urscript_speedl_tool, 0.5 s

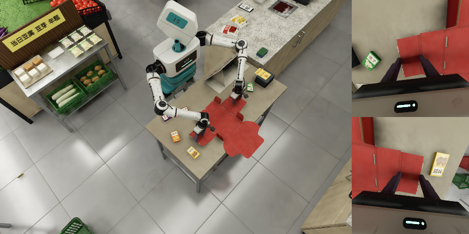R 55 1626 699, -14 98 -14, -70 -19 -69, 65. L 389 1627 1030, 13 98 14, -70 19 -69, 65. Base. Camera 1664, -7 88 48, 100 8 0

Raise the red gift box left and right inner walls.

speedl(in_tool([0.001, -0.033, -0.038, -0.40, 0.00, 0.00]), a=5) # right
rq_move(128) # right
speedl(in_tool([-0.002, 0.032, -0.037, 0.40, 0.01, -0.01]), a=5) # left
rq_move(127) # left
set_base([0.000, 0.000, 0.000])
